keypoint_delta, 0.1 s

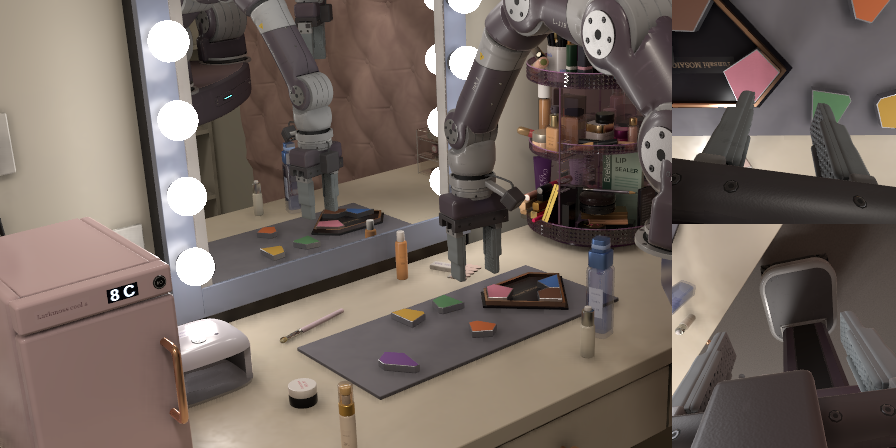R 560 355 1305, 0 100 0, 99 0 -13, 94. L 179 575 1449, 1 100 0, -91 1 -41, 50. Base. Camera 640, -2 32 95, 100 7 0

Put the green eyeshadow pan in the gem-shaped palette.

R500500500501500500501500500 L461508489504500490491501513 B500500500
